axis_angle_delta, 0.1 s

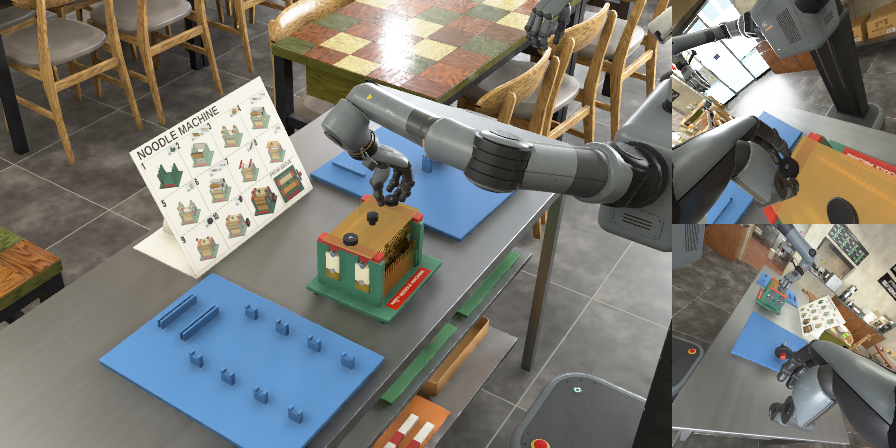R 469 -359 279, -1 -1 -100, 33 94 -1, 31, tips 17 23 123, 26 70 125, 6 70 125, -15 70 121. L 502 317 168, 0 -1 -100, 41 91 -1, 29, tips 17 -24 123, 26 -69 125, 6 -70 125, -14 -64 121. Base. Camera -264 1582 1172, 47 -66 -59, -81 -58 0

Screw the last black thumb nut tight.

right position: 0.0 0.0 0.1; rotation: -0.60 -0.80 0.03 0.1; thumb: 0.0 0.0 0.0; index: 0.0 0.0 0.0; middle: 0.0 0.0 0.0; ring: 0.0 0.0 0.0
left position: -0.1 0.0 0.0; rotation: -0.01 0.02 1.00 27.0; gripper: 3.6; thumb: 0.0 0.4 0.0; index: 0.1 -0.4 0.0; middle: 0.0 -0.3 0.0; ring: -0.1 -0.8 0.0
base: 0.0 0.0 0.0
